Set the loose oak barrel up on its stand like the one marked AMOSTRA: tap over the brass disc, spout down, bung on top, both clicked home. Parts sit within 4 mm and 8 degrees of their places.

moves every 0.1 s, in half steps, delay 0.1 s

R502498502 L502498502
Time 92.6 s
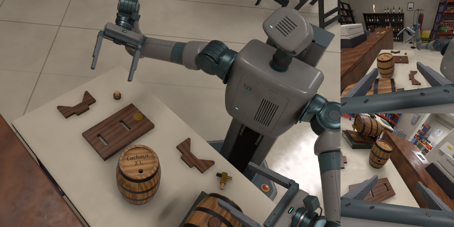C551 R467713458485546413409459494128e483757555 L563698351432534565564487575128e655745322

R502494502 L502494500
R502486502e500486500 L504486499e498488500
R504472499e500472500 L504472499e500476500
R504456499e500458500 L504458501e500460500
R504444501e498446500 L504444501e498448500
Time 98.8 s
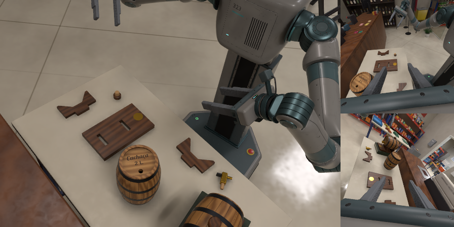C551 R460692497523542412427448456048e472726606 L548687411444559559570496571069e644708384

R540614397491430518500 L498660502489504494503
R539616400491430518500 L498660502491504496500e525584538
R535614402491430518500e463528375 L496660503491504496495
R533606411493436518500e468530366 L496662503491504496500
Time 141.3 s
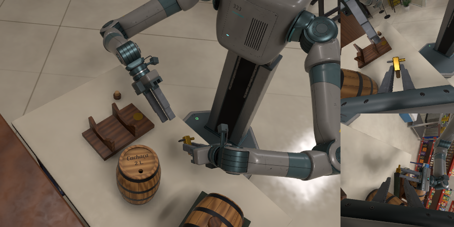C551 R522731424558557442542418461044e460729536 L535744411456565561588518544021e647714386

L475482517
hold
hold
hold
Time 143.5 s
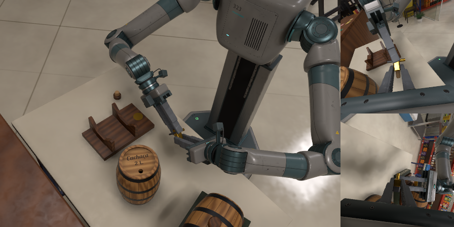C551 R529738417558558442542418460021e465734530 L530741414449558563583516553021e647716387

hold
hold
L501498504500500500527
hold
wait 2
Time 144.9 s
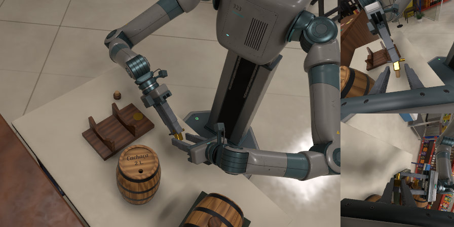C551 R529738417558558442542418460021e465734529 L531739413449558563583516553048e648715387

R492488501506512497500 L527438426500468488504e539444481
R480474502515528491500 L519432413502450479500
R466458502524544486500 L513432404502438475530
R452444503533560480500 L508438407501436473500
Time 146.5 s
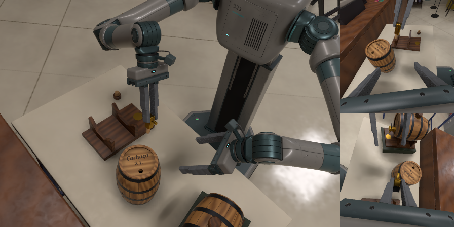C551 R504708402508590456420479443021e465691491 L536720385437571531544500590112e659695381

R500480378533570480500
R501496404526554485500
R501512435516538489500
R500520464507522495500
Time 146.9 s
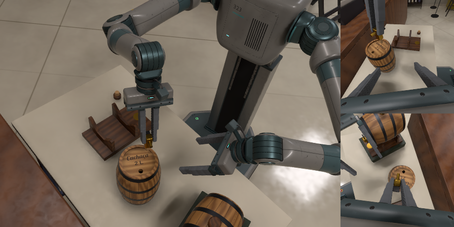C551 R504706382505596473403498474021e479676474 L536720384437571531544500590112e659695381

R498520486
R500512498
hold
R500500502
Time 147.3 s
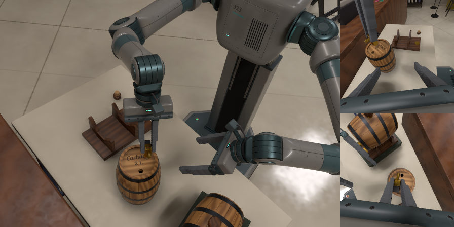C551 R504709379505597474402500481021e480677473 L536720385437571531544500590112e659695381

hold
hold
hold
hold
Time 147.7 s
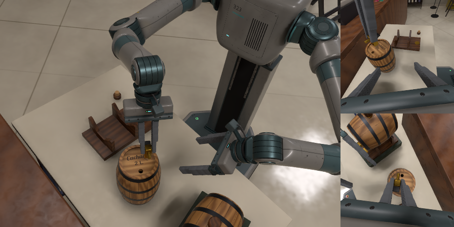C551 R504709379505596474402500481021e480677472 L536720385437571531544500590112e659695381

hold
R497498507 L497498505
hold
hold
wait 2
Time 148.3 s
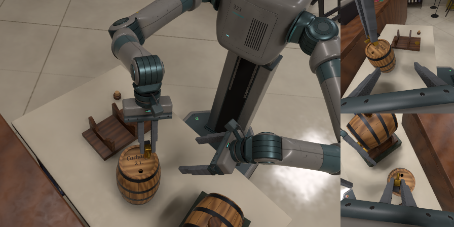C551 R503709379505596474402500481021e480677473 L536720385437571532544500590112e659695381

R498498500
R495502495500498500500
R487510482500494500500
R481518473500492500500
R480524467500490500500
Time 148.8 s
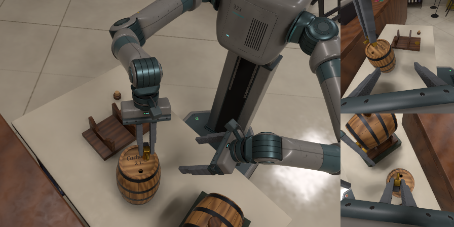C551 R502711377506597475402500478021e482677471 L536720385437571531544500590112e659695381

R483526471498492500500
R488526480498494500500
R492524491
R496518501
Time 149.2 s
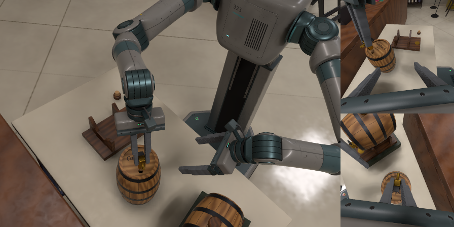C551 R499715372507597475403500474021e484677470 L536720385437571531544500590112e659695381

R498510502
R501504504
hold
hold
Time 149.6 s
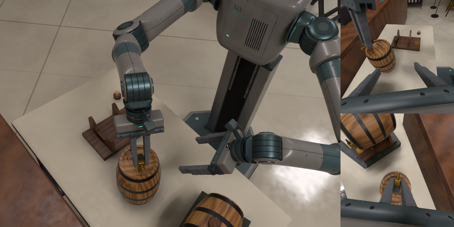C551 R499717372507596475403500474021e484678470 L536720385437571531544500590112e659695381

hold
R499500504
R499504504
R499512504
R501518504
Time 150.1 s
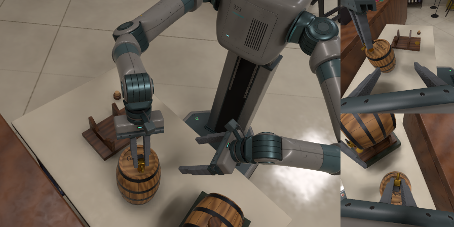C551 R499718372507597475403500474021e484679470 L536720385437571531544500590112e659695381

R501522504
R501522504
R499518504
R499516504
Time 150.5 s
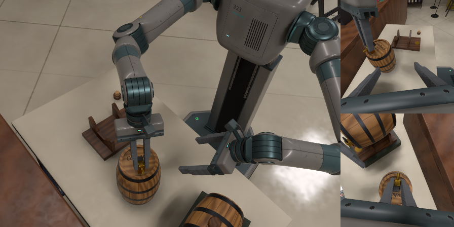C551 R499721372507597475403500474021e484681470 L536720385437571531544500590112e659695381

R499518504
L498498502
hold
hold
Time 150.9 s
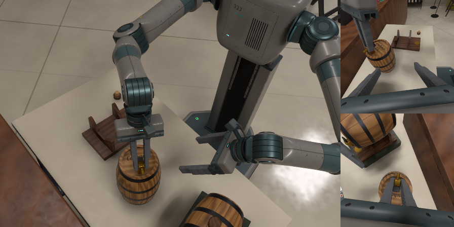C551 R499721372507596474403500474021e484681470 L536720385437571531544500590112e659695381

R499516504
R499512504
R499506504
R499500504
R499496504
R499494504
hold
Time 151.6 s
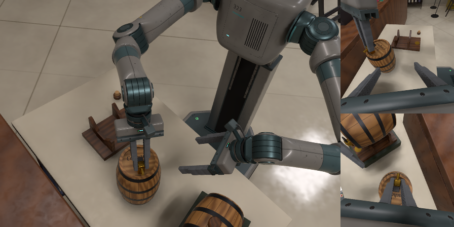C551 R499721372507596474403500474021e483681470 L536720385437571532544500590112e659695381

hold
R501494508502492500500
R504494509500482500500
R511494516500458500500
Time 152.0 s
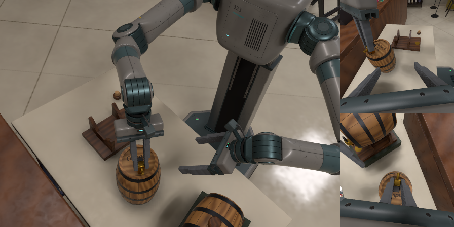C551 R499721372508596475404500471021e483681471 L536720385437571532544500590112e659695381

R517494525500432500500
R520494535500406500500
R522494543500390500500
R521494547500382500500
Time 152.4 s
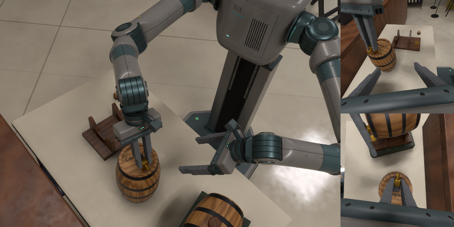C551 R502721376518597481427500431021e482680471 L536720385437571531544500590112e659695381

R517494552500380498500
R512494555500378500500
R504496558500378500500
R498496559500378500500e523462480
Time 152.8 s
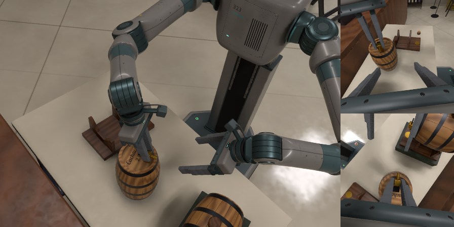C551 R504721383526596495479500402021e483678470 L536720385437571532544500590112e659695381

R493496560500378500500e519454482
R486494557500378500500e520440486 Le494498499
R479494555500380500500e520440486
R476494549500388500500e518442489
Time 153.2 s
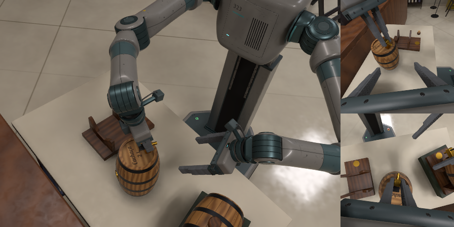C551 R503721393522596515555500416021e486669468 L536720385437571532544500590112e659695381

R475494541500400500500e517460491
R479494530500424500500e513474496
R487494521500450500523e513480494
R494494513500474500500
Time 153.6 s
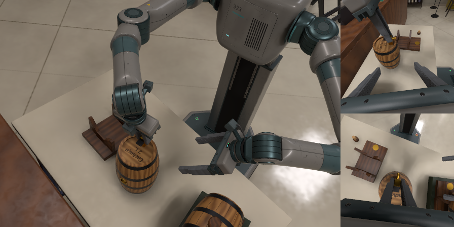C551 R499721398513596523587500451042e486663468 L536720385437571532544500590112e659695381

R497498509
hold
hold
hold
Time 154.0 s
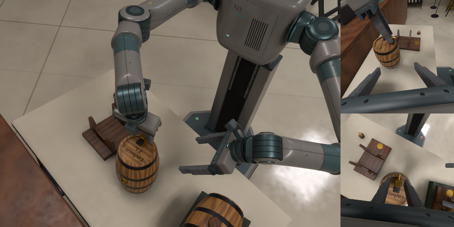C551 R499721399512596524590500455044e487662468 L536720385437571531544500590112e659695381

R501498504
R501492504
R499482504500500500503
R494460503500502500500
R487442504500506498523
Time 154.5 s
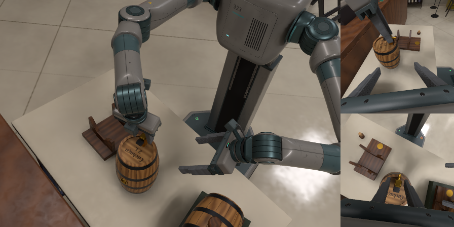C551 R499720399512596524589500455048e487662468 L536720385437571531544500590112e659695381

R466432514499516496500
R444436526497528492530e472464523
R416454543498542488500e442482551
R400474553497554484512
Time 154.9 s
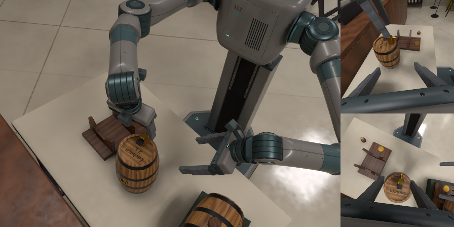C551 R493710400517596522584498446101e483655472 L536720385436571532544500590112e659695381

R397502551499566482500
R408528541502576479500
R427552525504580479500 L496506501
R443570512508584478500 L488516500
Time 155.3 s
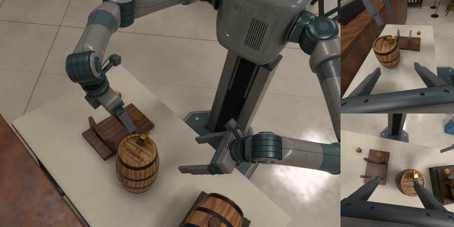C551 R477710408533594512558490419112e469660484 L536720385437571531544500590112e659695381

R463586497510582478500 L467540500
R479598485512580477500 L445566498
R501612471512576477500 L422592496
R519618460513570479500 L410606496
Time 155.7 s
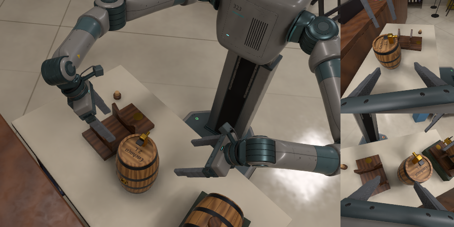C551 R471725407547588499514491401112e464672490 L530727384437571532545500590112e652699382

R532616454511562482500 L410606496
R537604455509552484500 L420596496
R530578466506538489500 L443572498
R521550480505524493500 L463544498
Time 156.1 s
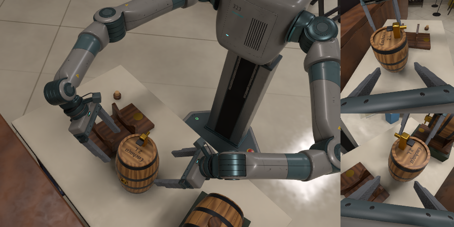C551 R474742400554584488482498402112e464682490 L517743383437571532545499589112e642706383

R511524492 L482520501
hold
hold
hold
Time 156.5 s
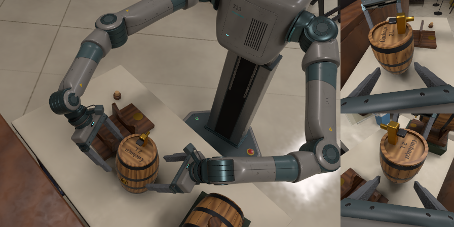C551 R477748397555582484471501404112e465687489 L512749383437571532545500590112e637709385

hold
hold
hold
R505496503 L504498499
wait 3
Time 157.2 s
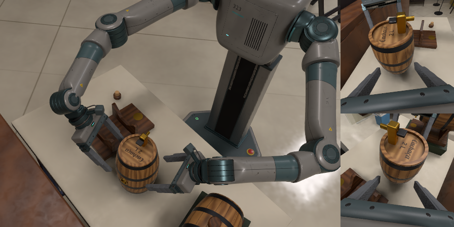C551 R477748397555582484472501404112e465687489 L512749383437571531544500590112e637709385

hold
R503502504 L500500502
R505506503500502500500 L498504502500502500500
R509516503500506498500 L492514501500506500500
R513524502498510498500 L488524502500510500500
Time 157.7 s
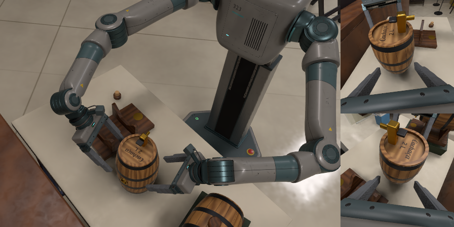C551 R478749397555582484471501404112e465687490 L512750383437571532545500589112e636709385

R516532501498512500500 L482532501500512500500
R520534500498512500500 L480534504500512500500
R524528498498510500500 L477526508500510500500
R526522495 L477520508
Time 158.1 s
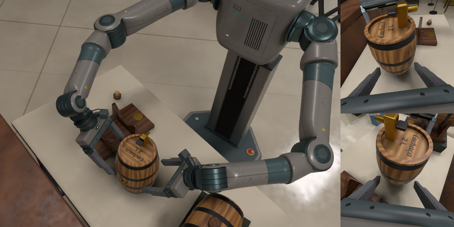C551 R480754396554582480465500406112e463690493 L509755383439571536551499586112e632711386

R525512493 L478510512
R523506494 L482506511
R524504496 L484502513
R523502494
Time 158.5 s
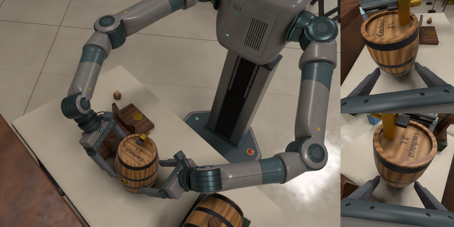C551 R482757396553582478463500407114e463692494 L507757383440571537552499585114e627712387

R523498494 L484492513
R521490494 L486484513
R522476496e506488487 L486472513501500504500
R522464496 L484458513
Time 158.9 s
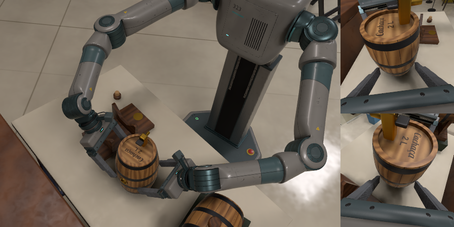C551 R482757396552583479463500407115e463691494 L506757383442572537552499585115e627711387

R524458496 L486454513
R524464496 L486460515
R524476496 L486472515
hold
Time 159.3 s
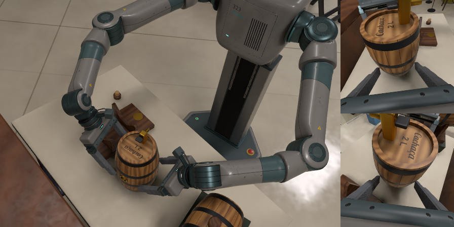C551 R482752396551583479463500407115e462688495 L507752384442572537552499585115e627709386

hold
hold
hold
R522486496497500496500 L484484513499500508500
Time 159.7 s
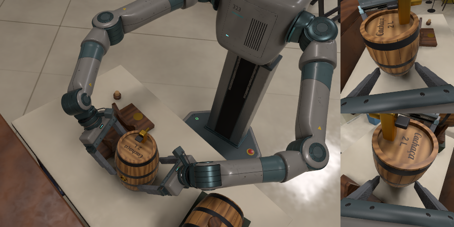C551 R482752396551583479463500407115e461688495 L506752383442572537552499585115e627709386

R522482496494500499500 L484480515496500511500
R516470501485500505500 L479470518486502515500
R512460508475502510500 L474460523478502522500
R504448520463504519500 L466448535466506528500
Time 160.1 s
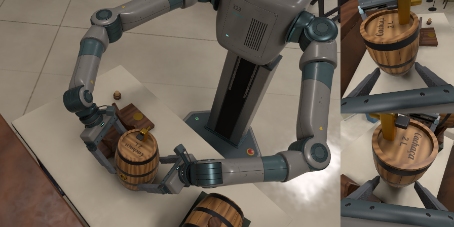C551 R481749396547584474462493408115e458686500 L506750384439572532553507585115e629708386

R495442531454504525500 L457440544460508536500
R489440543448506528500 L451440554452510539500
R485440550444506530500 L445442559449512544500
R483444554443506533500 L442448563447512544500
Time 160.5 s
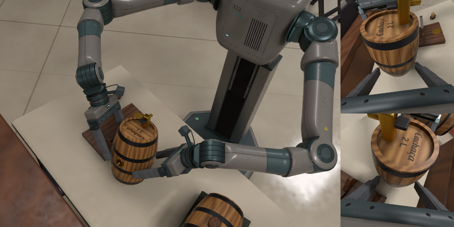C551 R477741403530581450462462416115e447683522 L500743389427567517552538576115e634709385

R482450556443506535500 L443450565447514546500
R482454558444506537500 L443454569449514546500
R484456560446504536500 L444454571449516546500
R487458561446504536500e500558622 L444456573449516546500
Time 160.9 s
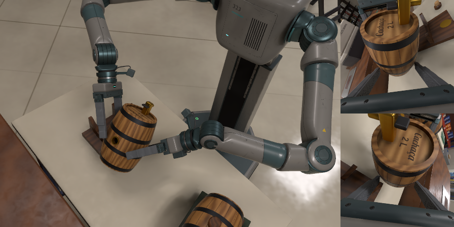C551 R470735413508566426470430435115e443685546 L492737397414551503544570556115e634716388

R487462561448502538500e509572616 L446458575451516545500
R488468555453502535500 L450464572457514542500
R490472548459502532500 L454468569462514539500
R495474541463502529500e525568571 L458470562466512537500
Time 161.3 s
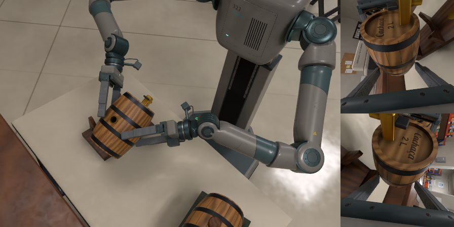C551 R465730424493545411486411457115e445696565 L485733406405532497529590532115e632728394

R502480532470500524500e531584559 L466476557473512531500e474564549
R505484526477498516505e539598548 L471480552480510526500e476556545
R505486517480498512500e546606539 L474482547487510521500e475546539
R503488516481500509500e551610534 L475482543489510516500e474536535
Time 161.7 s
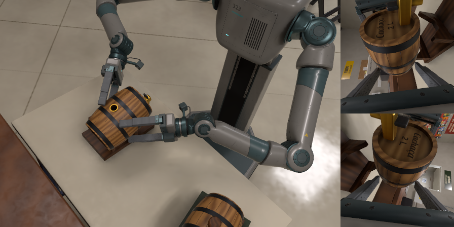C551 R462728430486532406497405468116e450708576 L481731411402519497518597517116e630737401

R503490516481500509500e554606529 L475484543489510516500e473534533
R505490515483500509500e557602524 L475486543491508516500
R501492518481500509500e561600526 L474488547489508518500
R497500527480500512500e577606535 L467494557487510519500e468542548
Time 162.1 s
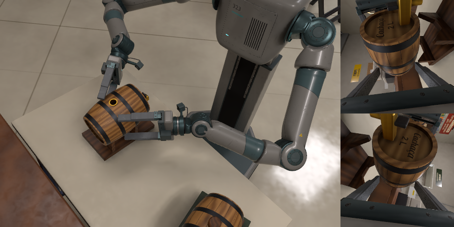C551 R460728435482524404503403475116e459724582 L479730415401512498511599510116e628743407

R491508538478502514500e594612546 L461504566485512521500e462552562
R489522541480502512500e595604544 L461518568487512519500e463554568
R492534534483502509500e585586533 L466530561491510516500e469548563
R501540518487500504500e566564517 L476534547494508511500e478534547
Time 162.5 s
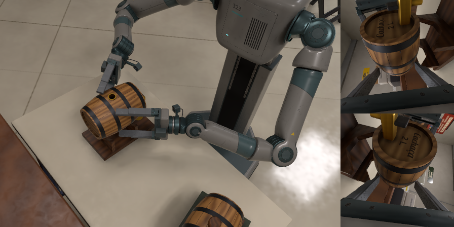C551 R456732442478514403511402484116e473739591 L474734422400503501503600501116e625752417

R509536503e547548504 L484532533
R513526494e531534494 L490522524
R515514491e520524488 L492510522e488508514
Re510516488 Le488504510
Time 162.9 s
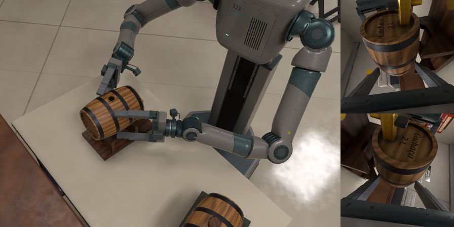C551 R456738444477511403513402486116e479744593 L473740423400501501501600499116e624755420

hold
R514492489
hold
hold
L493488519
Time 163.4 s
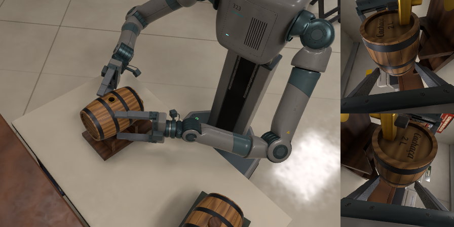C551 R455739444477511403513402486116e481746593 L473741424400502501502600499116e624756422

hold
R514494489 L493490519
R514496487496494499500e498506488 L491494520503502506500
R512502486e499506486 L491500518e485510519
R512508486497492496500e499506486 L491504518503500504500e484514525
R512512486 L491508518503502504500e487510521
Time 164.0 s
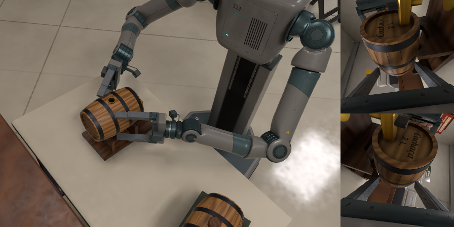C551 R455740444478511403513402486116e481747592 L473742423400501500501600499116e624758425

R514512487 L491508520e487508517
R516508489e508514486 L493504519e488504510
R516502489495496497500e508514486 L493498519e487502506
Re506510487
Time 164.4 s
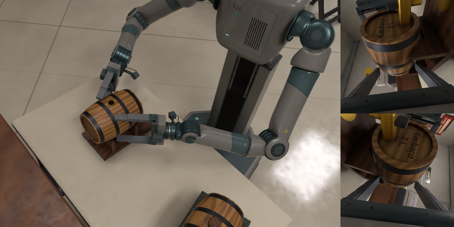C551 R455742443479511403513402486116e483748592 L473744423400501499501600499116e624760428

hold
hold
L491496520
hold
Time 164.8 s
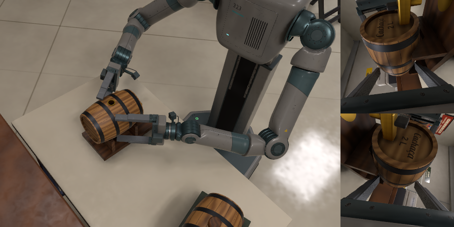C551 R455742443479511403513402486116e483749592 L473745423400500499500600499115e624760428

hold
R513500492497496496500 L493496516502504502500
R509500496498498498500e505508493 L496496511502502502500
R506500499e509512494 L499496506500502500500e493502505
R504500501500500500508 L501496504500500500509
R503498504 L502496502500500500490
R501498508500500500514e506506501 L506496499500500500514e501502504
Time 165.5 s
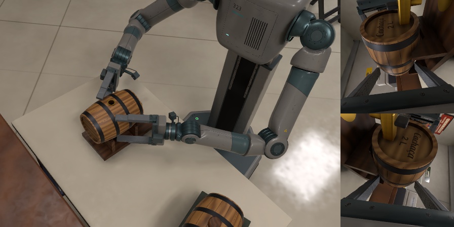C551 R455742444478510403513402487115e485751591 L473745423400501499501600499115e624762430

R502496520502500500503e509500515 L520494500500502500508e515500495
R499490541e514496532 L542494495e535502492
R505486560e523492551 L566492492
R513484575e530488566 L581494496
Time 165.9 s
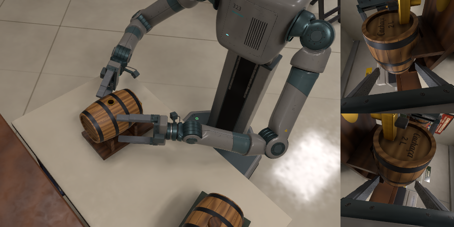C551 R454742448478511403512402486118e488750596 L477744422400501499501600499117e629762430

R514486567e527486562 L573492497
R511490551e517486548 L555494498
R507494527e509490525 L531496501
R504496511e502496512
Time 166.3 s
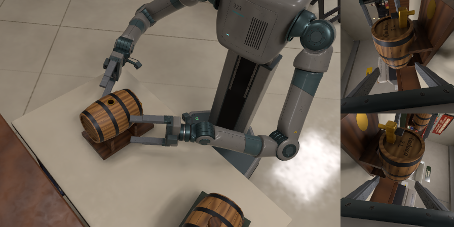C551 R456740458478511403513402486118e491748605 L488743422400501499501600499117e638763429

Re500498502
hold
hold
hold
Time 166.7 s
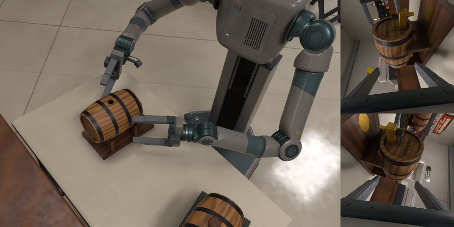C551 R456740459478511403513402486118e491748605 L488744422400501499501600499117e638763429

hold
L504498499
R504498499
hold
R504498499 L504498499
hold
R502498500
hold
